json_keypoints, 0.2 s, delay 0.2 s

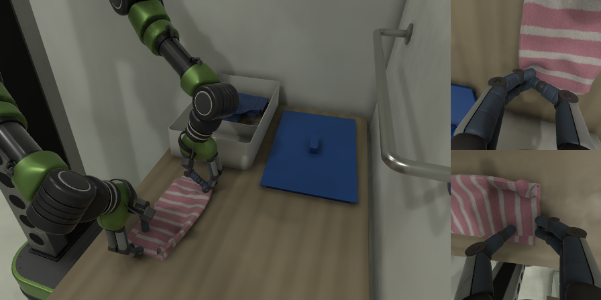R 457 -258 22, 12 20 -97, 3 -98 -20, 30, tips 0 -25 145, 12 23 146, -12 22 146. L 531 -57 18, 21 -3 -98, -98 -2 -21, 0, tips 0 9 141, 12 7 142, -12 3 143. Base. Camera 785 -626 574, -28 76 -58, 94 34 -1
{"right": {"points": [443.2, -282.8, 138.9, 456.2, -234.0, 27.2, 457.9, -283.0, 17.2], "thumb": [0.0, -24.7, 145.1], "index": [11.5, 23.2, 146.5], "middle": [-11.5, 21.7, 146.1]}, "left": {"points": [505.5, -52.8, 134.8, 521.0, -56.8, 15.5, 540.6, -56.4, 19.7], "thumb": [0.0, 8.8, 141.3], "index": [11.5, 6.9, 142.4], "middle": [-11.5, 2.9, 143.4]}, "base": [0.0, 0.0, 0.000]}

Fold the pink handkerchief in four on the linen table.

{"right": {"points": [431.6, -280.9, 137.9, 444.5, -231.3, 26.4, 446.3, -281.4, 16.1], "thumb": [0.0, -25.3, 145.8], "index": [11.5, 23.3, 146.4], "middle": [-11.5, 24.7, 147.1]}, "left": {"points": [505.4, -52.9, 134.8, 520.9, -56.7, 15.4, 540.5, -56.3, 19.6], "thumb": [0.0, -14.8, 126.7], "index": [11.5, 24.5, 130.6], "middle": [-11.5, 22.0, 131.3]}, "base": [0.0, -0.1, 0.000]}
